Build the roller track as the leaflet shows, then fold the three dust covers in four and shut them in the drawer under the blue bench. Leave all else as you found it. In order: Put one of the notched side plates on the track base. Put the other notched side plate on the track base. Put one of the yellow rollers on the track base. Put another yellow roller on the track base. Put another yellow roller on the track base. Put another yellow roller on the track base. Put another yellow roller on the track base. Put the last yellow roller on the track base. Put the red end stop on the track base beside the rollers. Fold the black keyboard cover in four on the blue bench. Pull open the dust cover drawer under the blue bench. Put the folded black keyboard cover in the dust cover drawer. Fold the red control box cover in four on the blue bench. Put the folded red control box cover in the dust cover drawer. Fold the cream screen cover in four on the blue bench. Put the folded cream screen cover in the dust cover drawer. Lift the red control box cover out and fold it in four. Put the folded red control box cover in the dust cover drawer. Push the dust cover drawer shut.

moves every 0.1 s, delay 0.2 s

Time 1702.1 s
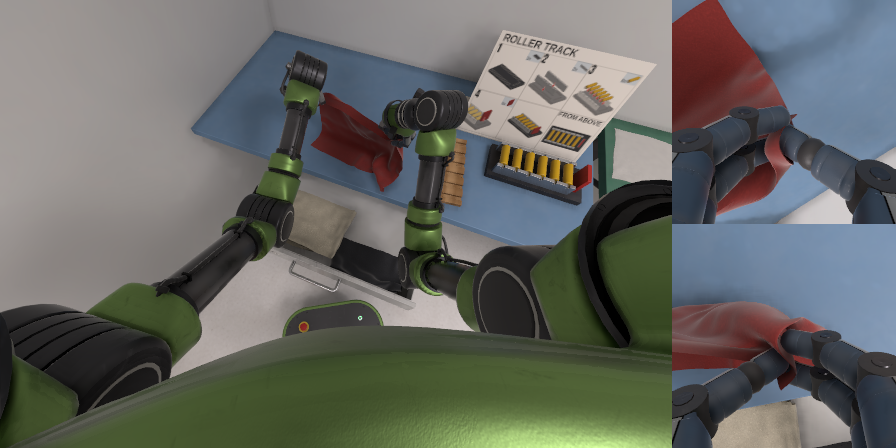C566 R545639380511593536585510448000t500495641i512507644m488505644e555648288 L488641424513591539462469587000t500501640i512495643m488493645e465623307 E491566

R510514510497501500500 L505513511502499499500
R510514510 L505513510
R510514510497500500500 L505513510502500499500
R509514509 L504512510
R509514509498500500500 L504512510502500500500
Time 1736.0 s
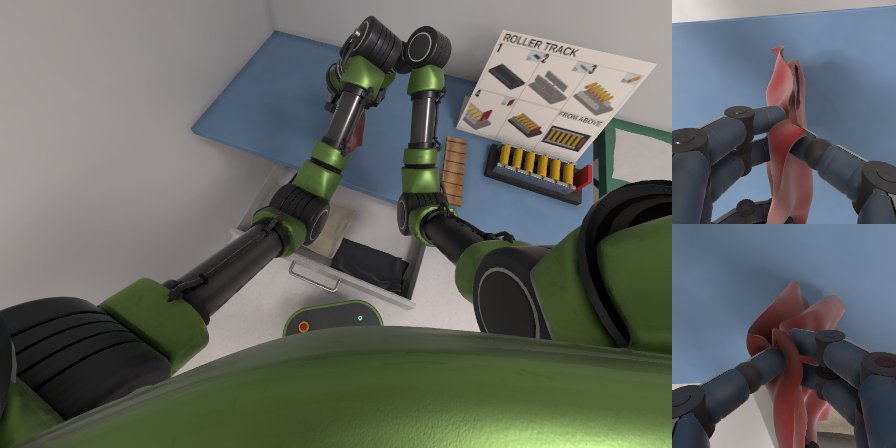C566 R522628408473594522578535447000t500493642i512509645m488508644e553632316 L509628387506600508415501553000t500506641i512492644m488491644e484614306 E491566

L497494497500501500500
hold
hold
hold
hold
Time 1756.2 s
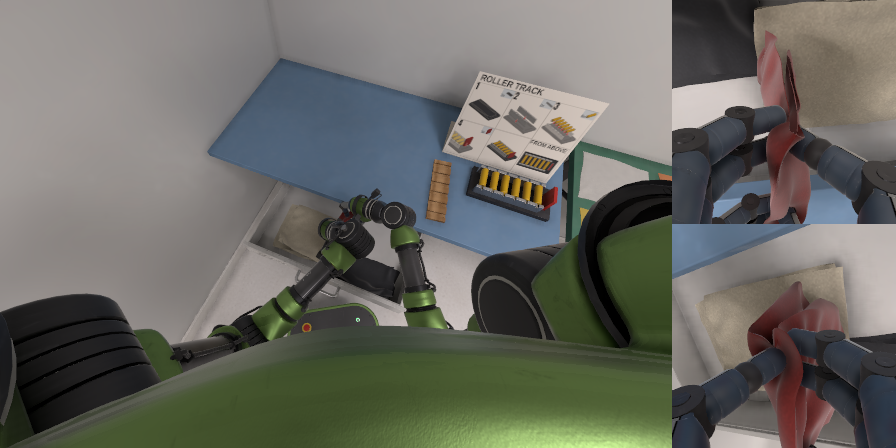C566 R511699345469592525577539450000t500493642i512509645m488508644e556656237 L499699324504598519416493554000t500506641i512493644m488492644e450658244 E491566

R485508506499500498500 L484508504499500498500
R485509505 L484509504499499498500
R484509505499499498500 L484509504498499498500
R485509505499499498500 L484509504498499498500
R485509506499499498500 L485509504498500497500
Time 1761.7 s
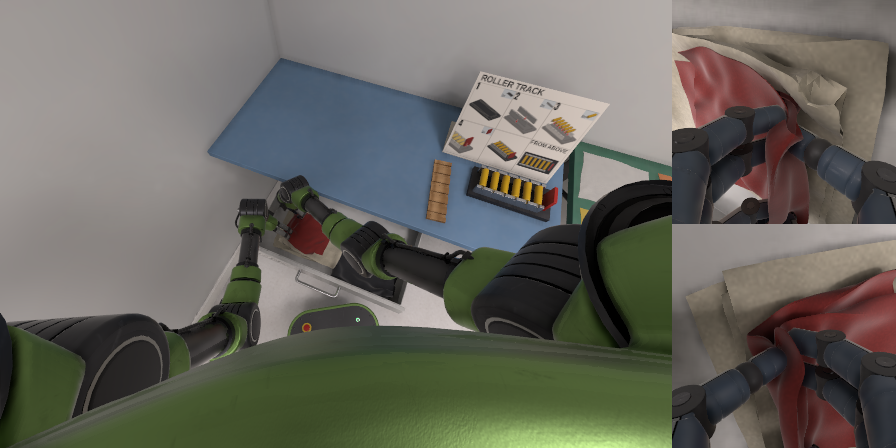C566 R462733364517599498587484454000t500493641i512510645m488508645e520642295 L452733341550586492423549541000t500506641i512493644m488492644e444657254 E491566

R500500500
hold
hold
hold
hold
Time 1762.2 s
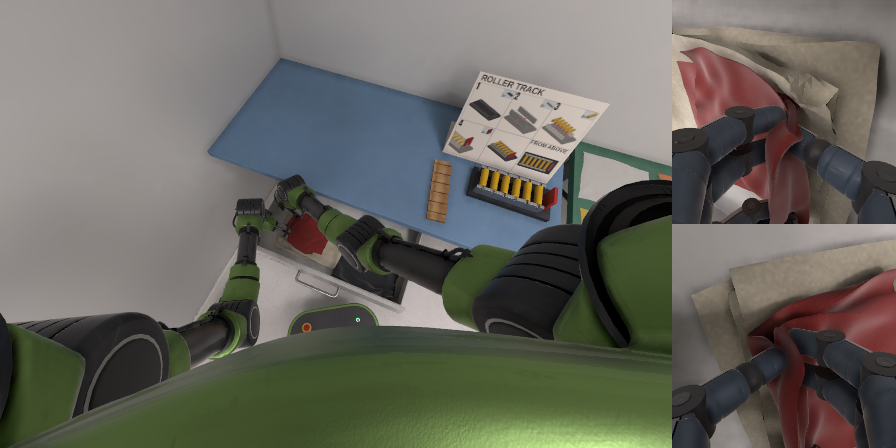C566 R461734364519598498587483454000t500493641i512509645m488508645e517639297 L451733342552585492424551540000t500506641i512493644m488492644e443657255 E491566

R500498500 L499499499
R499498500t500515492i500486493m500487494 L498499500t500486493i500512495m500512495
R498498501t500501500i500498499m500499499 L498498500t500500501i500500499m500501499
Rt500490503i500506501m500508501 L498498500t500511504i500491502m500492502
R498498501t500485504i500511502m500512502 L498498500t500515504i500487502m500488502
R498498500t500487504i500509502m500509502 L498498501t500513503i500490502m500491502
R498499500t500491502i500508501m500508501 L498498501t500509501i500492501m500492501
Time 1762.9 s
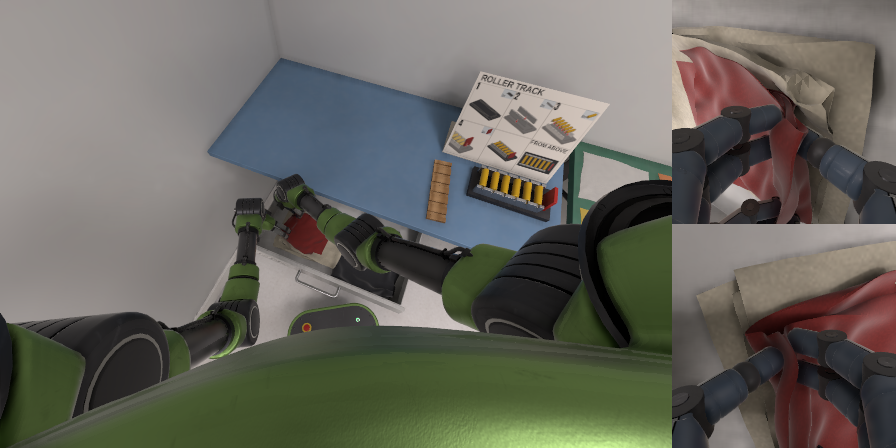C566 R460733365519598498587483454007t500488643i512512645m488512645e516639298 L450733342552585492424551540007t500512644i512488645m488488645e443657255 E491566

R498499500t500496500 L498498501
R498499500t500496500i500505500m500505500 L498498500t500504500i500496500m500495500
R498498500 L498498500t500504500i500496500m500496500
R498498500t500496500i500504500m500504500 L498498500i500496500m500496500
L498498501t500502500
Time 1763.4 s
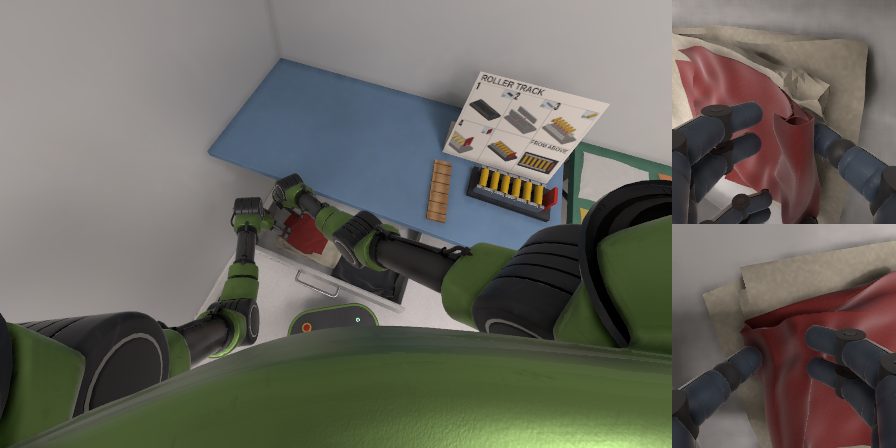C566 R459733365519598498587483454030t500476646i512523647m488523647e515637299 L449733342552585492424551540030t500524645i512477646m488477647e443657256 E491566

R499498500
hold
hold
L501499499
hold
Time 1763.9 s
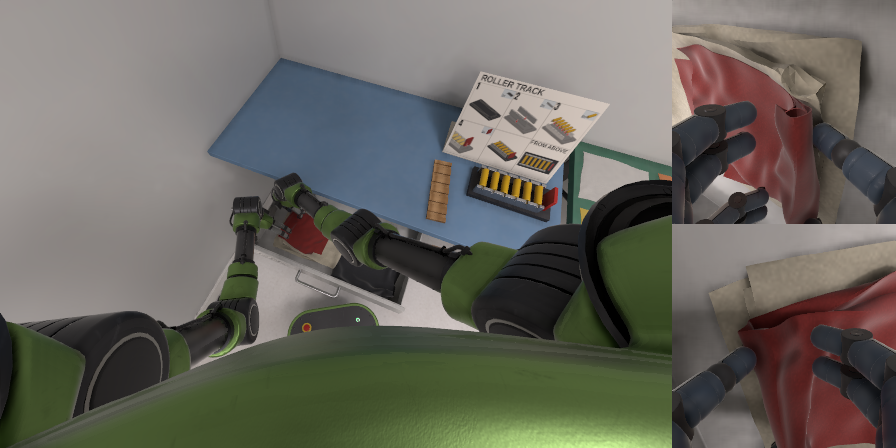C566 R459733366519598498587483454036t500473646i512526647m488526647e514636300 L449733343552585492424551540036t500527645i512474646m488474647e443656256 E491566

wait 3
R502499500 L502499500
R503499500
hold
L502499500
hold
hold
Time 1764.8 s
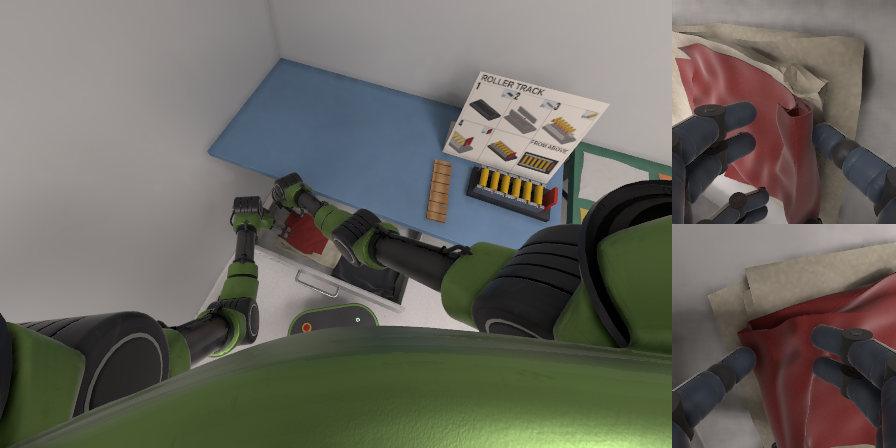C566 R459733366519598498587483454036t500473646i512526647m488526647e515636300 L449732343552585492424550540036t500527645i512474646m488474647e443656256 E491566

hold
R500495499 L499495500
R500492499 L498491500t500501500
R500488499 L496487500
R500487499 L496486500
R499486499 L496485500
R499487499i500501500 L496485500i500499500m500499500
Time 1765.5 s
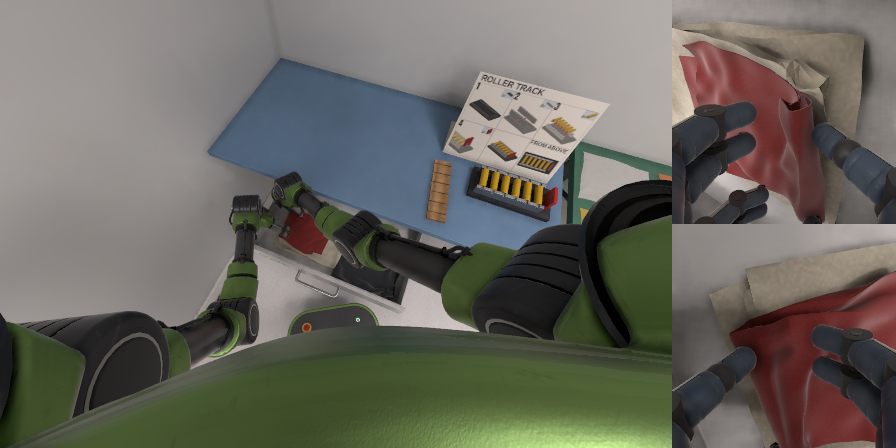C566 R459731366519598498587483454037t500473646i512526647m488526647e515637299 L449730343552585492424550540037t500527645i512474646m488474647e443656256 E491566

R499487499 L496485500
R500486499 L496485500
R501485499 L496483500
R502484498501499501500t500499500m500501500 L497480499501501501500t500501500
R505482497502499502500 L497477496502502503500
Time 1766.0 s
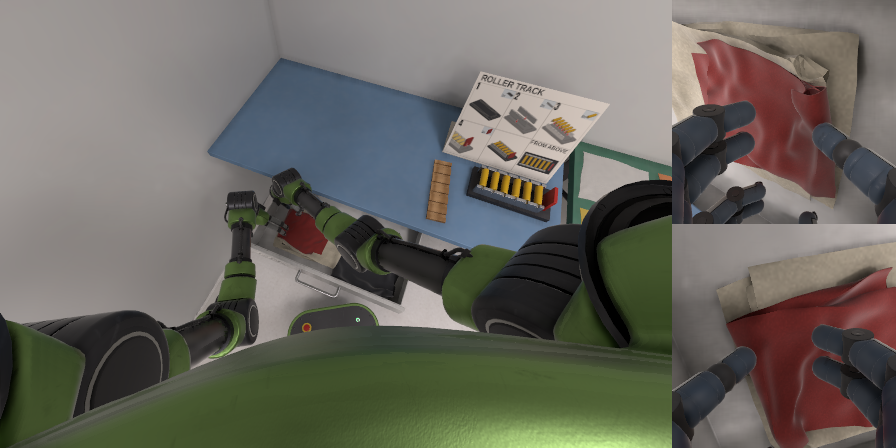C566 R458726366519598498587483454037t500473646i512527647m488526647e517639297 L447725343552585492424550540038t500528645i512473646m488473647e442657256 E491566

R507480496503498504500 L498474495503503504500
R509478496503498506500 L498472493503503505500
R511477496504498506500i500501500m500501500 L499471493503503505500i500499500m500499500
R512477496504498506500 L499470492502503505500
R512476496504497506500 L499470493502504505500
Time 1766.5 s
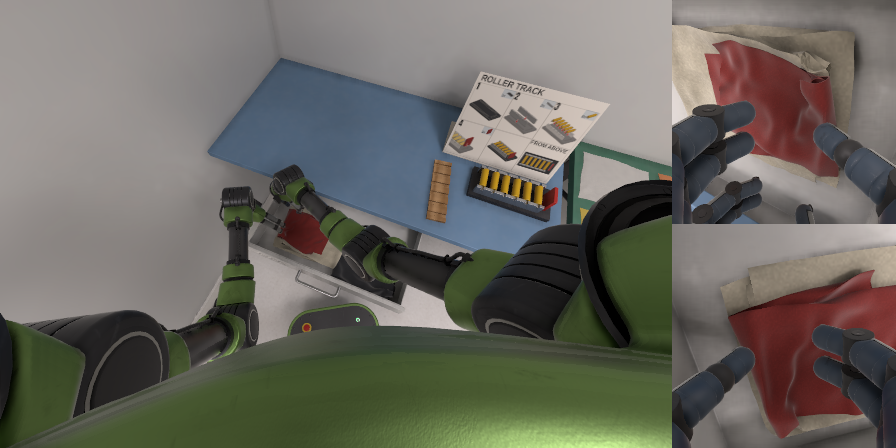C566 R460720365515599501588487455038t500472646i512527647m488527647e522644292 L445716342549587493423547543038t500529646i512473646m488473647e443657253 E491566

R512476496504497507500 L498470492503504505500
R511477496504497506500 L498472493503504504500
R508483497503498505500 L499479494
L500488497501502502500
L500495498
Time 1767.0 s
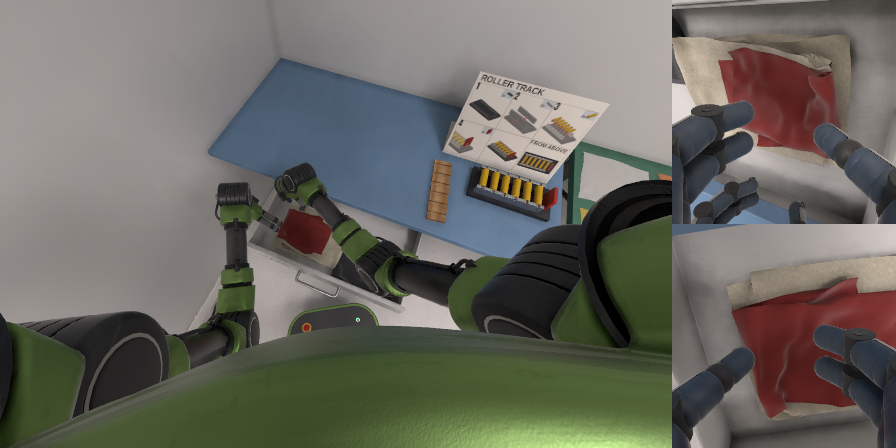C566 R464711364506600507590497457039t500472646i512528647m488528647e530650285 L444705340542590494422540549039t500529646i512472646m488472647e444658249 E491566

hold
hold
hold
R500507499 L501499499
R499516499499500500500
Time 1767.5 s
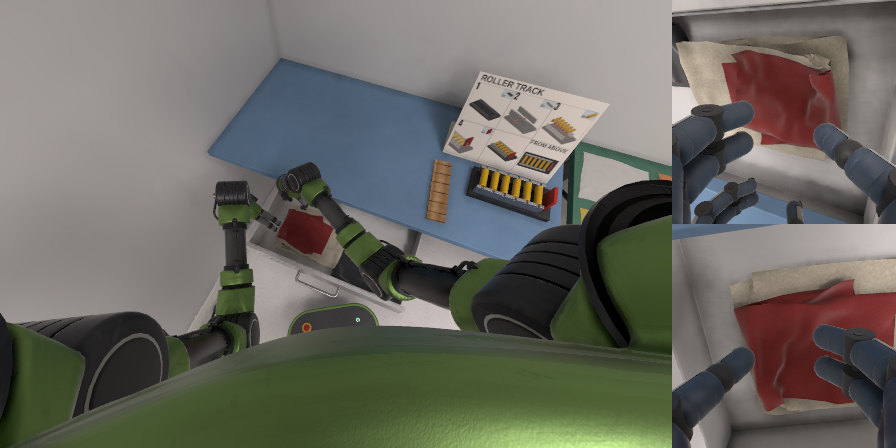C566 R465709364504600508591500458039t500472646i512528647m488528647e531651284 L444702339541591494422538550039t500529646i512472646m488472647e444658248 E491566

R498524500
R498527500498499500500
R498527500
R498527500499499500500
R498527500499499500500
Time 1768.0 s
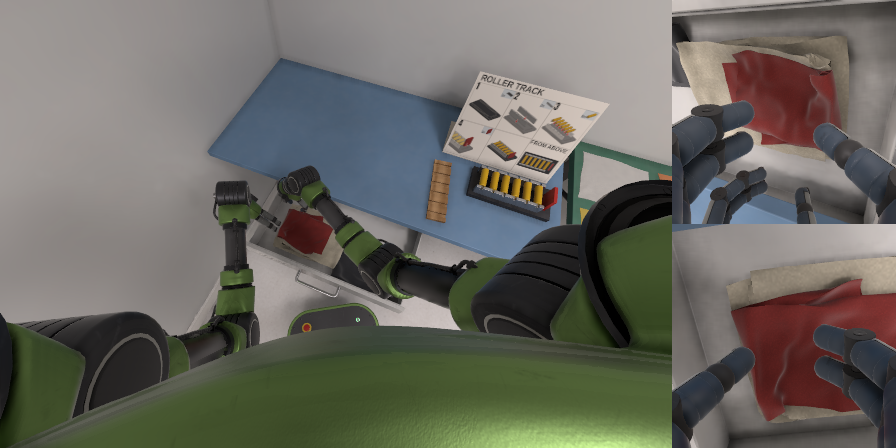C566 R464714364504600507591499459039t500472646i512528647m488528647e530650285 L444702339541591494422538550039t500529646i512472646m488472647e444658248 E491566

R497527500499498500500i500499500m500499500
R498526500
R498524499499499500500
R499521500499499500500
R499518499
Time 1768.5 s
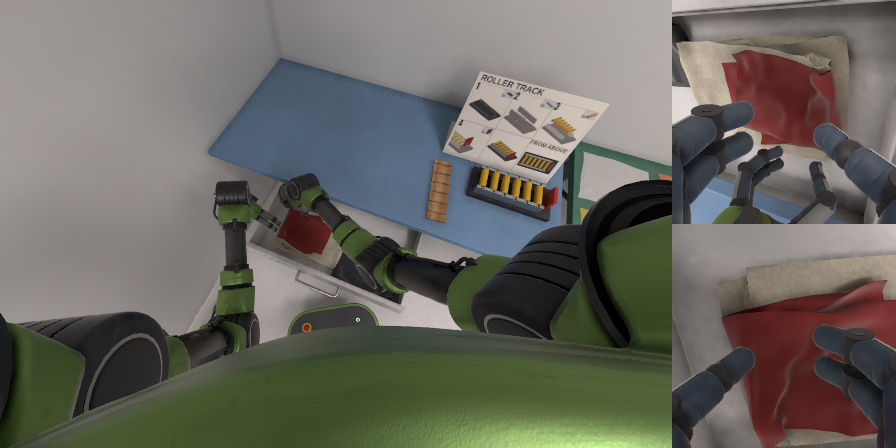C566 R463725364504600505592498460039t500472646i512527647m488527647e528648288 L444702339541591494422538550039t500529646i512472646m488472647e444658248 E491566

R500514499
R500510499
R501509499
R500507499
R501505499
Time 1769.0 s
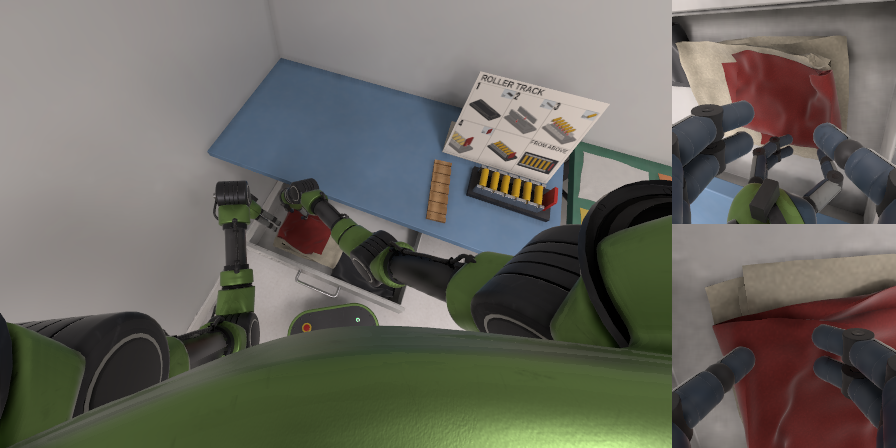C566 R462733364504600504592498461038t500472646i512527647m488527647e526646291 L444702339541591494422538550039t500529646i512472646m488472647e444658248 E491566

hold
hold
hold
R501501499
R500502499
R500503500
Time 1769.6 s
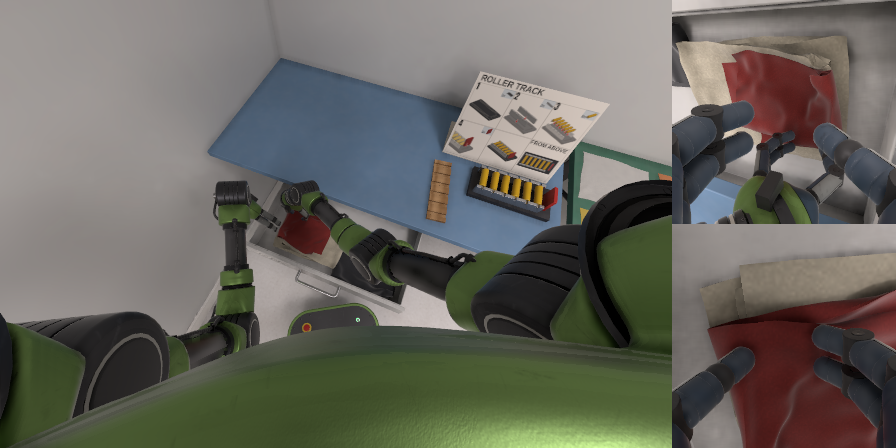C566 R462735364504600504592498461038t500472646i512527647m488527647e525646292 L444702339541591494422538550039t500529646i512472646m488472647e444658248 E491566

R500503500
R501503500
R501503499
hold
hold
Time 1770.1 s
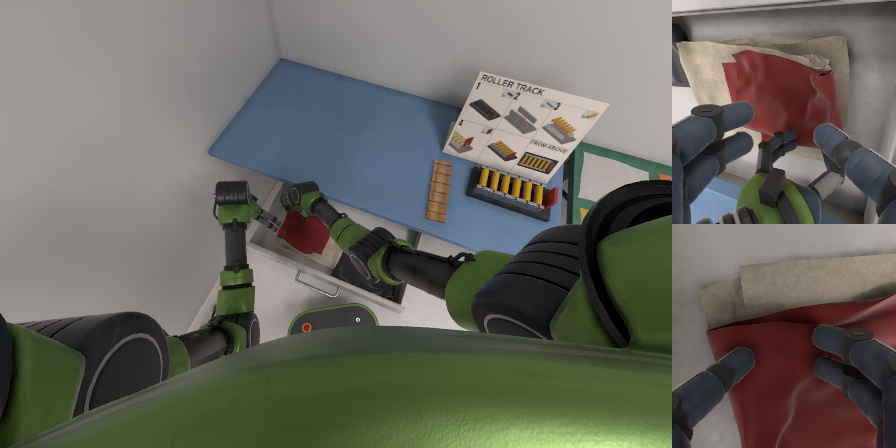C566 R462736365504600504592498461038t500472646i512527647m488527647e524645293 L444702339541591494422538550039t500529646i512472646m488472647e444658248 E491566

hold
R501501499
R501502499
R501502499
hold
hold
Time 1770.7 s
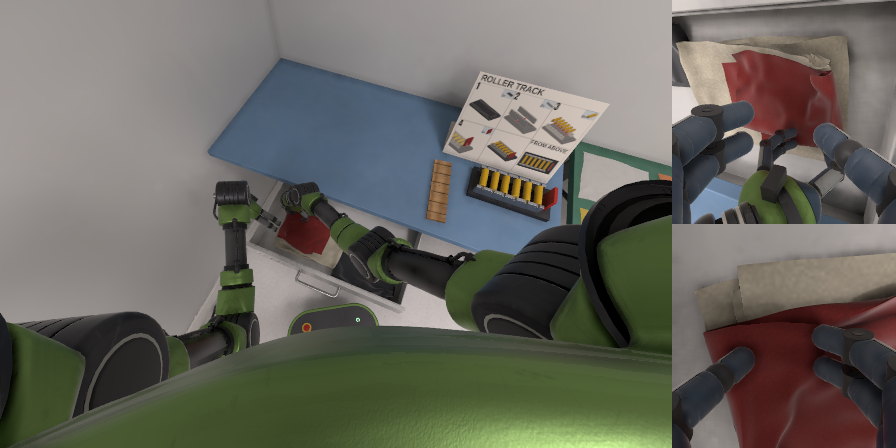C566 R462737365504600504592498461038t500472646i512527647m488527647e524645293 L444702339541591494422538550039t500529646i512472646m488472647e444658248 E491566

hold
R500501499
hold
R500501499
hold
hold
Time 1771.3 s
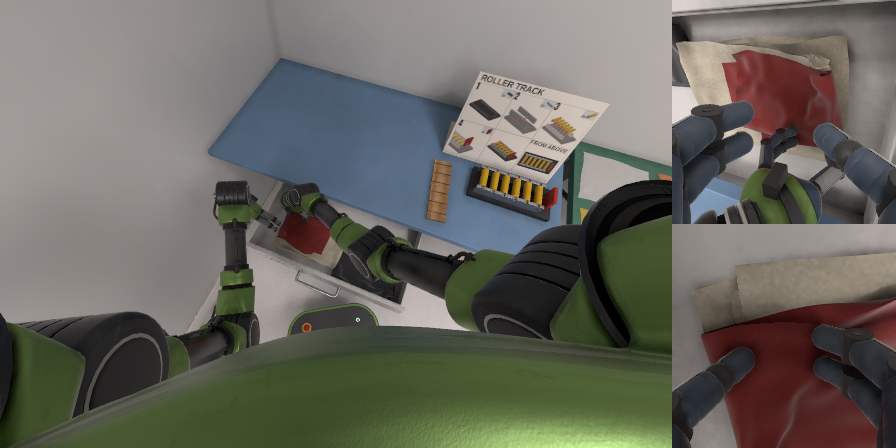C566 R462738364504600504592498461038t500472646i512527647m488527647e524644293 L444702339541591494422538550039t500529646i512472646m488472647e444658248 E491566

hold
hold
R501501499
hold
hold
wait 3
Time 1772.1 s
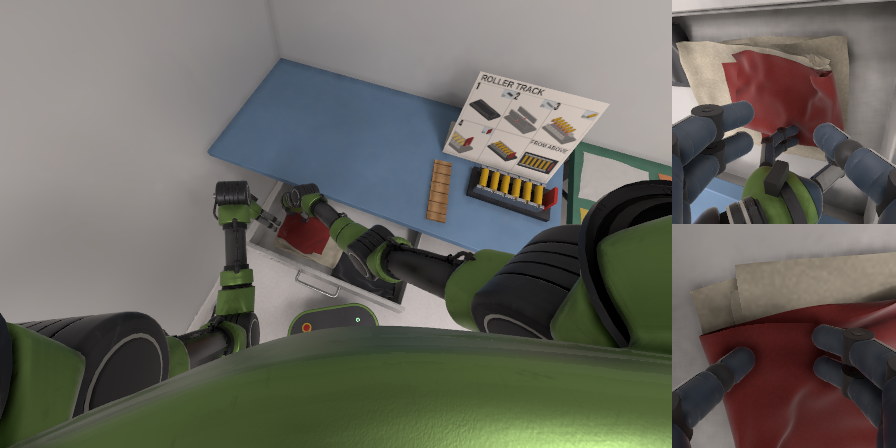C566 R462739364504600504592498461038t500472646i512527647m488527647e524644294 L444702339541591494422538550039t500529646i512472646m488472647e444658248 E491566

R501500499t500503499i500497499m500498499
Rt500506498i500495499m500496499
Rt500509498i500493499m500494499
Ri500495499m500495499
Rt500508498i500493498m500493499
Rt500505499i500495499
R500500500t500502500i500497500m500497500
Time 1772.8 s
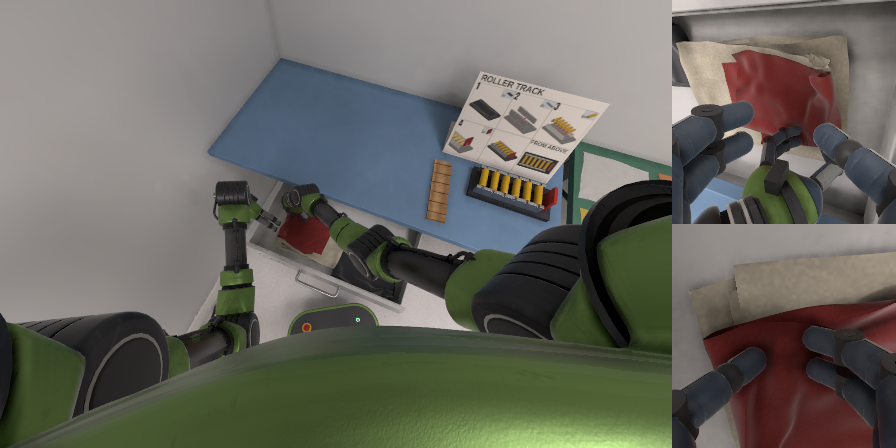C566 R462739364504600504592498461023t500480644i512520646m488521645e524644294 L444702339541591494422538550039t500529646i512472646m488472647e444658248 E491566

Rt500499501i500500501
Rm500501501
Rt500497502i500502501m500502501
Rt500497502i500502501m500502501
hold
Rt500501500i500499500m500499500
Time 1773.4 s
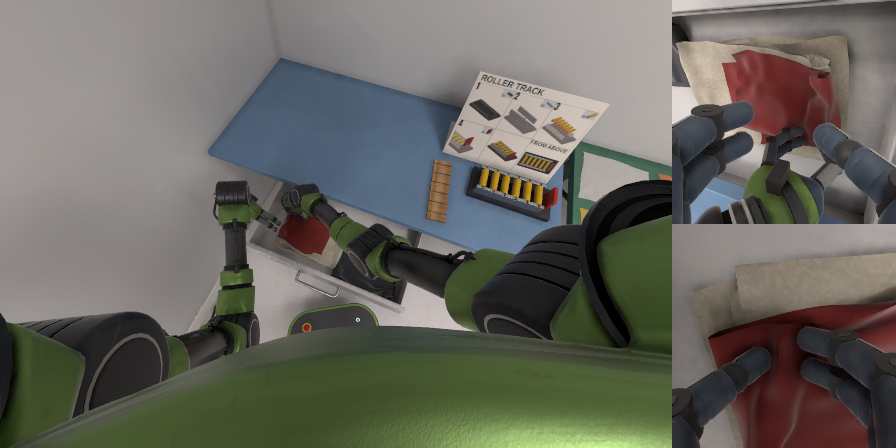C566 R462739365504600504592498461020t500481645i512518646m488519646e523644294 L444702339541591494422538550039t500529646i512472646m488472647e444658248 E491566

R501500499500500499500t500507498i500494499m500495499
Rt500512495i500491497m500491497
Rt500509497m500493498
Rt500503499i500497499
Rt500498502i500501501m500500501
Rt500497502m500502502
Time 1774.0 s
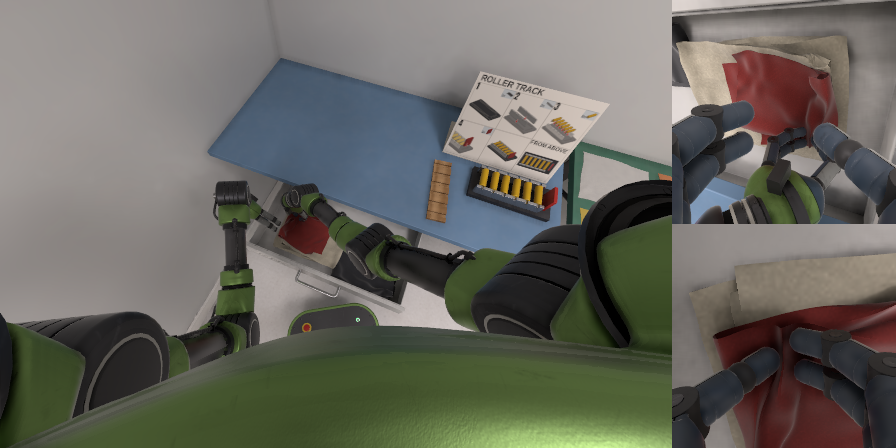C566 R462739365505600504592497461005t500490642i512511644m488512644e523643295 L444702339541591494422538550039t500529646i512472646m488472647e444658248 E491566

Rt500497502
R501499499i500501501
Rt500498501
Ri500501501
Rt500504499i500497499m500497499
Rt500510496i500492497m500492497
Rt500515493i500488495m500488495
Rt500511495i500491497m500491497
Rt500516492i500486495m500487495
